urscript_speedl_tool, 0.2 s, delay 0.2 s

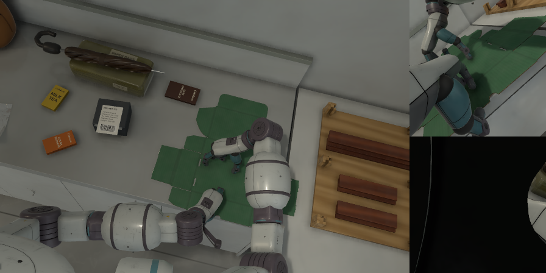R 181 1320 501, -5 97 -24, -97 0 23, 58, tips 22 4 153, 21 110 154, 9 54 86. L 145 1343 347, 6 99 10, -45 11 -89, 29, tips 24 -23 134, 25 -91 134, 9 -54 93. Base. Camera 1342, 8 90 42, 100 -9 0

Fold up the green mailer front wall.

speedl(in_tool([0.000, 0.000, 0.000, 0.00, 0.00, 0.00]), a=5) # right
rq_move(139) # right
set_thumb([-0.002, -0.005, 0.004]) # right
set_index([0.000, 0.000, 0.000]) # right
set_middle([0.000, -0.001, 0.009]) # right
speedl(in_tool([-0.002, -0.009, -0.031, 0.00, 0.00, 0.00]), a=5) # left
rq_move(192) # left
set_thumb([0.000, -0.005, -0.004]) # left
set_index([0.000, 0.000, 0.000]) # left
set_middle([0.000, 0.000, 0.000]) # left
set_base([0.000, 0.000, 0.00])
